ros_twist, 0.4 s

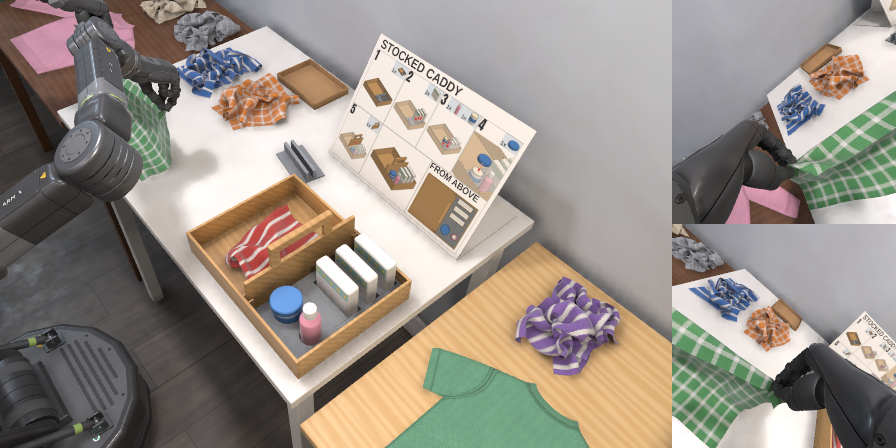R 553 -24 1026, 0 0 -100, 100 6 0, 0, tips 15 42 124, 24 45 124, 6 48 126, -10 43 56, -22 42 51. L 552 286 1026, 0 -1 -100, -100 0 0, 0, tips 13 -36 125, 24 -48 125, 7 -50 127, -10 -42 56, -22 -42 51. Base. Camera 200 -1038 1805, 41 51 -76, 78 -63 1

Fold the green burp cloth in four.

right_twist: {linear: {x: 0.080, y: 0.001, z: -0.056}, angular: {x: 0.00, y: 0.00, z: 0.00}}
right_gripper: {position: 0.000}
right_thumb: {thumb_x: 0.000, thumb_y: 0.000, thumb_z: 0.000}
right_index: {index_x: 0.000, index_y: 0.000, index_z: 0.000}
right_middle: {middle_x: 0.000, middle_y: 0.000, middle_z: 0.000}
right_ring: {ring_x: 0.000, ring_y: 0.000, ring_z: 0.000}
right_little: {little_x: 0.000, little_y: 0.000, little_z: 0.000}
left_twist: {linear: {x: 0.083, y: 0.000, z: -0.055}, angular: {x: 0.00, y: 0.00, z: 0.00}}
left_gripper: {position: 0.000}
left_thumb: {thumb_x: 0.000, thumb_y: 0.000, thumb_z: 0.000}
left_index: {index_x: 0.000, index_y: 0.000, index_z: 0.000}
left_middle: {middle_x: 0.000, middle_y: 0.000, middle_z: 0.000}
left_ring: {ring_x: 0.000, ring_y: 0.000, ring_z: 0.000}
left_little: {little_x: 0.000, little_y: 0.000, little_z: 0.000}
cmd_vel: {linear: {x: 0.000, y: 0.000}, angular: {z: 0.000}}
